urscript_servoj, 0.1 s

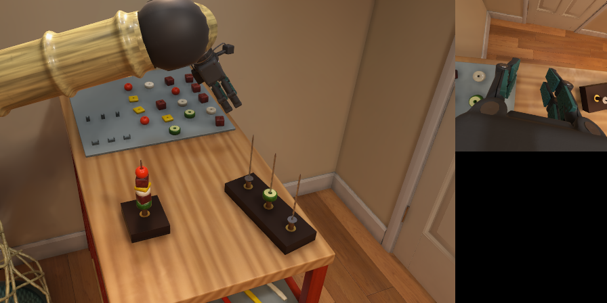R joints 110 22 61 101 73 67 97, 835 -13 135, 49 -12 -86, -23 -97 1, 52. Torso joints 632. Base. Camera 305 -1060 803, 37 72 -59, 91 -42 5
servoj([1.9280, 0.3914, 1.0607, 1.7598, 1.2705, 1.1729, 1.6895])
rq_move(136)
set_torso([0.632])
set_base([0.000, 0.000, 0.0000])

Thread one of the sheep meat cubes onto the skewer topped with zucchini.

servoj([1.8772, 0.3026, 1.0550, 1.6880, 1.2491, 1.1812, 1.7678])
set_base([0.000, 0.000, -0.0003])
